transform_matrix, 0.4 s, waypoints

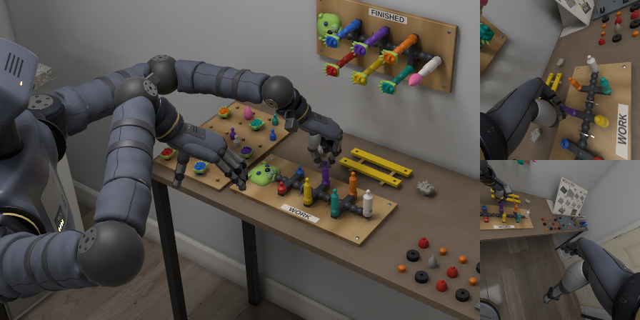R 432 -89 325, 0 0 -100, 100 0 0, 96, tips 15 -12 123, 21 106 124, 4 106 125, -13 107 122, -28 104 102. L 695 250 90, 0 -1 -100, -100 0 0, 0, tips 15 -36 124, 16 -53 125, 6 -44 70, -10 -40 62, -21 -39 56. Base. Camera 485 -1261 1205, 0 81 -58, 100 -5 -7
right matrix: 0.000 1.000 0.000 0.432 1.000 0.000 0.001 -0.089 0.001 0.000 -1.000 0.325; gripper: 0.096; thumb: 0.015 -0.012 0.123; index: 0.021 0.106 0.124; middle: 0.004 0.106 0.125; ring: -0.013 0.107 0.122; little: -0.028 0.104 0.102
left matrix: 0.004 -1.000 0.000 0.695 -1.000 -0.004 -0.007 0.250 0.007 0.000 -1.000 0.090; gripper: 0.000; thumb: 0.015 -0.036 0.124; index: 0.016 -0.053 0.125; middle: 0.006 -0.044 0.070; ring: -0.010 -0.040 0.062; little: -0.021 -0.039 0.056
base: 0.000 0.000 0.000

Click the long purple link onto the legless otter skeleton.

right matrix: 0.000 1.000 0.000 0.433 1.000 0.000 0.000 -0.088 0.000 0.000 -1.000 0.324
left matrix: 0.004 -1.000 -0.025 0.693 -1.000 -0.004 0.004 0.253 -0.004 0.025 -1.000 0.067; thumb: 0.017 -0.053 0.118; index: 0.019 -0.037 0.119; middle: 0.006 -0.044 0.065; ring: -0.010 -0.041 0.057; little: -0.021 -0.040 0.053
